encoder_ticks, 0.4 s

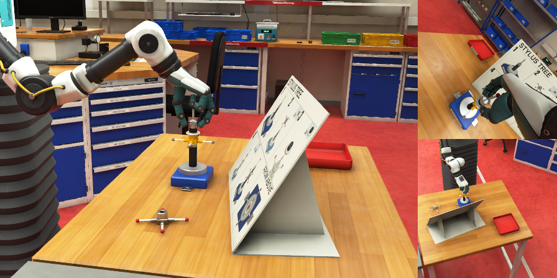R joints 36 8 89 16 -88 -11, 599 -259 156, 0 0 -100, 97 23 0, 24, tips 14 27 124, 23 66 125, 5 67 126, -10 43 56, -22 42 51. Torso joints 408. Base. Camera 619 -1398 437, 2 96 -28, 100 -1 2
2462,2141,3056,2231,1043,1925,24,14,27,124,23,66,125,5,67,126,-10,43,56,-22,42,51,408,0,0,2048

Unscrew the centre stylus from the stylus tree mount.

2485,1985,2945,1716,1044,2481,26,15,26,125,23,67,125,6,68,126,-10,40,61,-21,40,56,408,0,0,2048
